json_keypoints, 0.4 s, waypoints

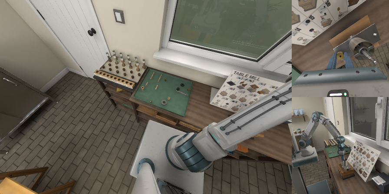R 405 -371 132, 0 0 -100, -51 -86 0, 24. Base. Camera -14 173 755, 47 18 -87, 35 -94 0
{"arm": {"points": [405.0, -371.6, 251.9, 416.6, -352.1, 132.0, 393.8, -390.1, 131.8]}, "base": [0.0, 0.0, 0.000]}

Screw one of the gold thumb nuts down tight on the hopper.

{"arm": {"points": [403.3, -371.6, 252.7, 413.9, -369.8, 132.8, 393.7, -372.9, 132.7]}}
